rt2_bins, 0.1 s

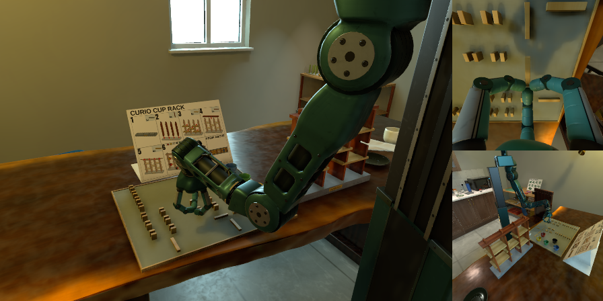R 347 -350 59, 0 0 -100, 10 100 0, 3, tips 0 -12 138, 11 6 138, -4 2 134. Base. Camera 311 441 605, -7 -92 -39, -100 7 2

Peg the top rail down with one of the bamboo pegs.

0 128 128 128 128 128 128 255 128 128 128 128 128 128 128 128 128 127 128 128
